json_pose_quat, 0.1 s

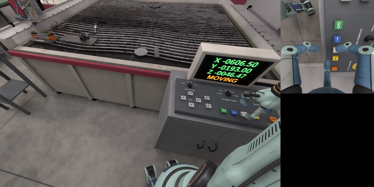R 191 -376 1036, 1 0 -100, 57 -82 1, 46, tips 0 -31 133, 27 16 132, -27 16 133. Base. Head -12 52. Camera 46 195 1512, 60 -13 -79, -21 -98 0
{"arm": {"position": [0.191, -0.376, 1.036], "rotation": [0.002, 0.955, 0.297, 0.004], "gripper": 0.046, "thumb": [0.000, -0.031, 0.133], "index": [0.027, 0.016, 0.132], "middle": [-0.027, 0.016, 0.133]}, "base": [0.000, 0.000, 0.000], "head": [-0.209, 0.906]}

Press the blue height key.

{"arm": {"position": [0.172, -0.368, 1.057], "rotation": [0.000, 0.955, 0.297, 0.002], "gripper": 0.047}, "head": [-0.209, 0.904]}
